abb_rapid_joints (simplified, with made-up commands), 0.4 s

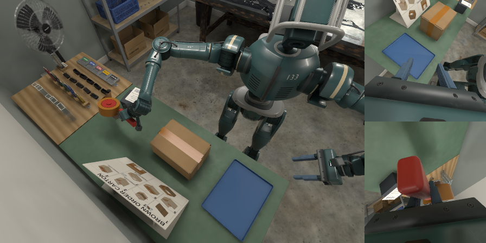R joints 108 68 -124 87 -126 85 -41, 476 -595 1056, 6 -70 -71, 90 -27 34, 22. L joints 68 78 -58 120 -62 63 -37, 402 203 1149, 18 -69 -70, -97 -26 0, 60. Torso joints 483. Base. Camera 777 -61 1830, -45 -27 -85, -47 88 -3
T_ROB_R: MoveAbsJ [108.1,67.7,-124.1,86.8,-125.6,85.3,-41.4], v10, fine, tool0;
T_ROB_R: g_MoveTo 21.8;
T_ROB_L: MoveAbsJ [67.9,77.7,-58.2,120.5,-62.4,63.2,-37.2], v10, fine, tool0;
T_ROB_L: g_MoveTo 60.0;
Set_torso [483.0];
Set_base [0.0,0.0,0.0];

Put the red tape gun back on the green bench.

T_ROB_R: MoveAbsJ [92.6,61.7,-123.0,68.7,-123.3,74.7,-54.9], v300, fine, tool0;
T_ROB_R: g_MoveTo 0.0;
T_ROB_L: MoveAbsJ [67.9,77.9,-58.0,119.9,-62.0,64.0,-38.0], v10, fine, tool0;
Set_base [-0.1,-0.1,0.0];
